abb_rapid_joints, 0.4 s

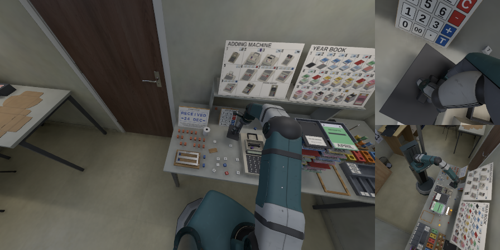R joints -22 62 68 49 14, 598 242 87, -58 -8 -81, 80 12 -59, 0, tips 47 54 115, 20 47 121, 6 38 105. Torso joints 708. Base. Camera -3 218 851, 46 36 -81, 62 -79 0
MoveAbsJ [-22.0,61.9,67.7,49.4,13.9], vmax, fine, tool0;
g_MoveTo 0.0;
Set_thumb [47.0,53.9,114.5];
Set_index [20.5,47.0,120.9];
Set_middle [5.7,37.7,105.4];
Set_torso [708.3];
Set_base [0.0,0.0,0.0];

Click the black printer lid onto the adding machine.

MoveAbsJ [-14.0,51.3,83.3,44.1,38.8], vmax, fine, tool0;
Set_thumb [42.8,54.4,115.4];
Set_index [20.5,46.3,120.6];
Set_middle [5.7,37.8,105.4];
